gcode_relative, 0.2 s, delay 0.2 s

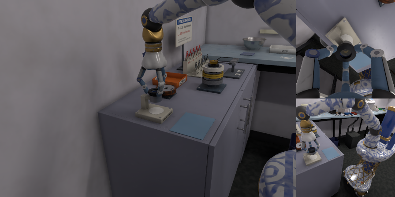R 620 -137 112, -1 1 -100, -92 -38 0, 49, tips 0 -32 146, 28 16 146, -28 16 146. Base. Camera 247 488 410, 50 -76 -42, -85 -53 -5

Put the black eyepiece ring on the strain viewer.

G91 G1 X0.0 Y-0.1 Z0.3 A0.1 B-0.1 C13.3 S54.3
M100 (thumb) 0.0 -2.1 0.2
M100 (index) 2.2 0.5 0.2
M100 (middle) -1.1 0.1 0.2
